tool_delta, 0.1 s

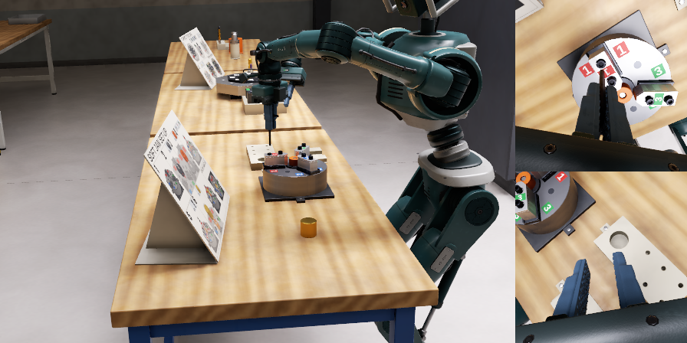R 66 493 2154, -26 77 -58, -91 1 42, 26. L 25 493 1866, 0 100 0, 63 0 78, 6. Base. Camera 692, -1 32 95, 100 2 0

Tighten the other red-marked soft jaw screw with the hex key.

R500500500 L496505495500500448494 B500500500
